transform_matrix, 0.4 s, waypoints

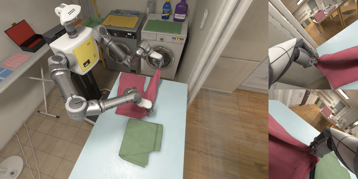R 711 -112 93, 10 2 -100, 97 22 10, 0, tips 17 39 135, 26 55 136, 5 57 137, -12 52 132. L 643 272 190, 19 4 -98, -96 -18 -20, 0, tips 17 -41 134, 25 -55 136, 4 -53 135, -11 -51 132. Base. Camera 863 -574 986, -30 53 -80, 89 45 -4
right matrix: -0.217 0.971 0.097 0.711 0.976 0.216 0.022 -0.112 0.001 0.099 -0.995 0.093; gripper: 0.000; thumb: 0.017 0.039 0.135; index: 0.026 0.055 0.136; middle: 0.005 0.057 0.137; ring: -0.012 0.052 0.132
left matrix: 0.185 -0.964 0.193 0.643 -0.983 -0.181 0.037 0.272 -0.001 -0.196 -0.981 0.190; gripper: 0.000; thumb: 0.017 -0.041 0.134; index: 0.025 -0.055 0.136; middle: 0.004 -0.053 0.135; ring: -0.011 -0.051 0.132
base: 0.000 0.000 0.000

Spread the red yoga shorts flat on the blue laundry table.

right matrix: -0.217 0.971 0.095 0.710 0.976 0.216 0.024 -0.112 0.002 0.098 -0.995 0.094; thumb: 0.021 0.078 0.115; index: 0.019 0.034 0.125; middle: 0.005 0.042 0.129; ring: -0.012 0.051 0.132
left matrix: 0.183 -0.965 0.187 0.640 -0.983 -0.180 0.036 0.271 -0.001 -0.191 -0.982 0.191; thumb: 0.021 -0.079 0.115; index: 0.020 -0.033 0.125; middle: 0.005 -0.043 0.130
